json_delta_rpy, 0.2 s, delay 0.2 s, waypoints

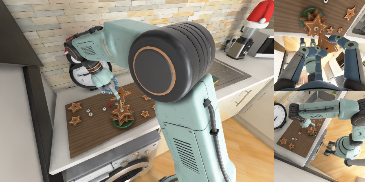R 454 73 1148, -12 -31 -94, -29 -90 33, 43, tips 0 13 125, 35 16 148, -34 15 148. Base. Camera 44 170 1539, 64 -36 -68, -49 -87 0

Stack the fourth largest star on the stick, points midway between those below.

{"arm": {"position": {"x": 0.0, "y": 0.0, "z": -20.0}, "rotation": {"roll": 0.2, "pitch": -0.4, "yaw": -0.2}, "grip": 0.20, "thumb": {"thumb_x": 0.0, "thumb_y": -0.2, "thumb_z": -0.9}, "index": {"index_x": -12.2, "index_y": -2.3, "index_z": -2.6}, "middle": {"middle_x": 10.9, "middle_y": -1.8, "middle_z": -1.9}}, "base": {"forward": 0.2, "left": -0.1, "turn_left": 0.0}}
